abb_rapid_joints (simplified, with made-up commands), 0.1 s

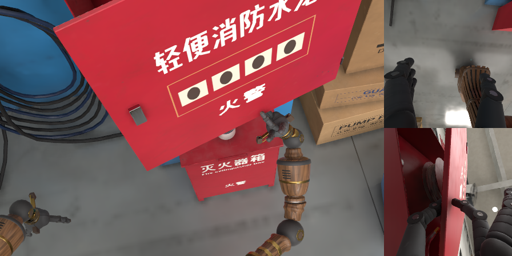R joints 35 49 77 10 62 38, 580 -482 431, 18 47 87, -95 -13 27, 9, tips 0 -13 146, 23 102 129, 0 14 147, -23 103 129. L joints -10 141 121 -48 57 -68, 436 370 137, 0 0 -100, 0 -100 0, 126, tips 0 76 145, 23 -74 147, 0 -74 147, -23 -74 147. Torso joints 425. Camera -59 -301 1929, 39 3 -92, -18 -98 -11
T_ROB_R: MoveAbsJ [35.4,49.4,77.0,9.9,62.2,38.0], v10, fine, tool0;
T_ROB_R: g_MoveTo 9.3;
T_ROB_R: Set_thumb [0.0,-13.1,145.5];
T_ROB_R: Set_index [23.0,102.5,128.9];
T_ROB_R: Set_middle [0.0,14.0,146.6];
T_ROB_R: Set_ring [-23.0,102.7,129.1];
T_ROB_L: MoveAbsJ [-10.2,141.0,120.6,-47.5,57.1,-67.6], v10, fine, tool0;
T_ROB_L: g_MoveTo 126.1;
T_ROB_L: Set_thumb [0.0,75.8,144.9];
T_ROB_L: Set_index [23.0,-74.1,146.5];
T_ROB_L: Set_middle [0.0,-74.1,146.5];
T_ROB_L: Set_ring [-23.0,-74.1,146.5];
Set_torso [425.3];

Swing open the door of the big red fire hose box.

T_ROB_R: g_MoveTo 0.0;
T_ROB_R: Set_thumb [0.0,9.9,131.5];
T_ROB_R: Set_index [23.0,96.5,133.9];
T_ROB_R: Set_middle [0.0,-22.1,124.6];
T_ROB_R: Set_ring [-23.0,96.7,134.1];
T_ROB_L: MoveAbsJ [-10.3,141.1,120.6,-47.4,57.1,-67.7], v10, fine, tool0;
